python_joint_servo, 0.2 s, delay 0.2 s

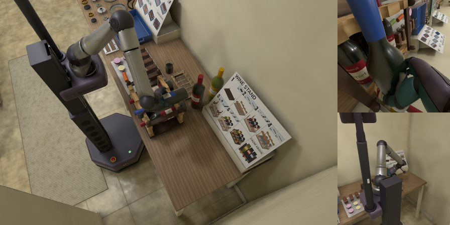R joints 34 51 -39 100 -106 -81 -38, 396 -331 217, 67 -17 -72, -1 97 -24, 61, tips 16 10 124, 22 85 126, 5 88 126, -12 87 122, -28 102 103. Torso joints 873. Base. Camera 133 -928 1255, 20 44 -87, 90 -44 -2
arm.servo_j([0.593, 0.889, -0.681, 1.738, -1.857, -1.413, -0.671])
arm.gripper.move(0.061)
arm.move_thumb(0.016, 0.010, 0.124)
arm.move_index(0.022, 0.085, 0.126)
arm.move_middle(0.005, 0.088, 0.126)
arm.move_ring(-0.012, 0.087, 0.122)
arm.move_little(-0.028, 0.102, 0.103)
torso.move(0.873)
base.move(0.000, 0.000, 0.000)

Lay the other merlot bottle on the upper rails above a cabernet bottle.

arm.servo_j([0.606, 0.944, -0.659, 1.736, -1.825, -1.383, -0.716])
arm.gripper.move(0.046)
arm.move_thumb(0.013, 0.052, 0.113)
arm.move_index(0.021, 0.060, 0.122)
arm.move_middle(0.004, 0.074, 0.123)
arm.move_ring(-0.012, 0.079, 0.122)
